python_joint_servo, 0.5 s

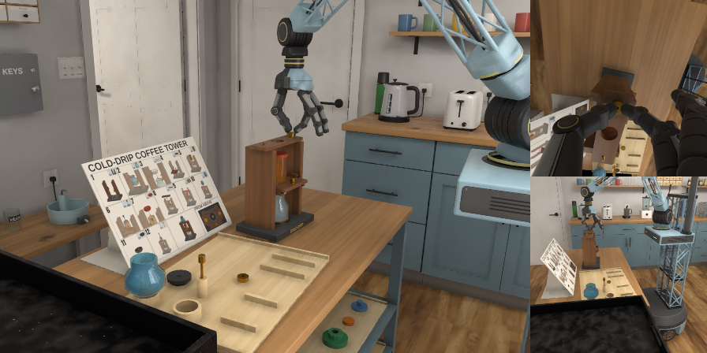R joints -37 36 -59 104 36 61 141, 681 -64 1105, -1 1 -100, -100 -5 1, 5, tips 0 -15 174, 30 95 176, 0 13 177, -30 96 176. Torso joints 549. Camera 104 1268 1358, 43 -86 -28, -89 -45 1
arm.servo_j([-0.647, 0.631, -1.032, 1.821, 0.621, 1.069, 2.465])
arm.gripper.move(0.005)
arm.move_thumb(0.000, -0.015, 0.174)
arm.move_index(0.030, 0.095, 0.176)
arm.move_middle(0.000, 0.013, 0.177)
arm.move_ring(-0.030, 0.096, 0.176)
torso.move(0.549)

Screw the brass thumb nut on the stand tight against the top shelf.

arm.servo_j([-0.643, 0.627, -1.027, 1.820, 0.617, 1.068, 2.447])
arm.gripper.move(0.000)
arm.move_thumb(0.000, 0.000, 0.166)
arm.move_index(0.030, 0.098, 0.174)
arm.move_middle(0.000, -0.015, 0.161)
arm.move_ring(-0.030, 0.098, 0.175)
